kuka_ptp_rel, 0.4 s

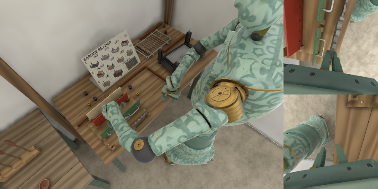R joints 39 7 -88 91 70 -103 26, 266 31 905, -1 1 -100, 100 0 -1, 31. L joints 59 54 -83 82 96 -81 128, 449 374 975, 0 0 -100, -97 25 0, 8. Torso joints 523. Base. Camera 122 601 1912, 28 -44 -85, -87 -49 -4

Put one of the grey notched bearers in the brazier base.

L: PTP_REL {A1 6.98, A2 -1.84, A3 -0.22, A4 7.67, A5 5.33, A6 -10.42, A7 12.52}
L: GRIP(0.3)
